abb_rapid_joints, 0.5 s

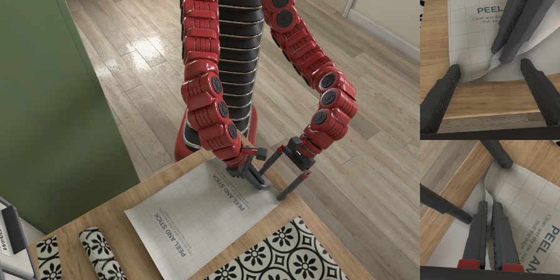R joints -53 25 20 0 42 -24 110, 631 218 819, 3 54 -84, 96 -24 -12, 7. L joints 15 8 17 21 73 -29 121, 627 251 815, 50 -50 -71, -71 -70 -1, 80. Torso joints 677. Camera 1039 149 1595, -56 -11 -82, -19 98 0
T_ROB_R: MoveAbsJ [-53.4,25.3,19.5,-0.4,42.3,-23.6,109.9], vmax, fine, tool0;
T_ROB_R: g_MoveTo 6.8;
T_ROB_L: MoveAbsJ [15.4,8.3,17.3,20.9,73.0,-29.0,121.2], vmax, fine, tool0;
T_ROB_L: g_MoveTo 79.7;
Set_torso [677.3];

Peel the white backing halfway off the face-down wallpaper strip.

T_ROB_R: MoveAbsJ [-52.2,25.3,18.7,-0.4,42.0,-23.5,110.2], vmax, fine, tool0;
T_ROB_R: g_MoveTo 8.1;
T_ROB_L: MoveAbsJ [14.2,8.4,17.4,20.3,71.7,-28.9,120.3], vmax, fine, tool0;
T_ROB_L: g_MoveTo 80.0;
Set_torso [676.3];
